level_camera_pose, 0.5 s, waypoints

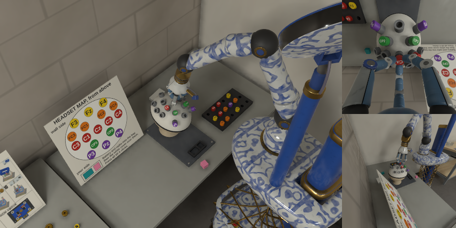R 8 1326 1121, -17 98 14, -95 -12 -29, 15, tips 0 -15 146, 16 8 147, -11 7 145. Base. Camera 2331, -1 79 61, 100 1 0
R502832530483598514405488471015t500500500i500500500m500500500 B500500500

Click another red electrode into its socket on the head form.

R501835531483598514405488471000t502515492i474486482m515494491
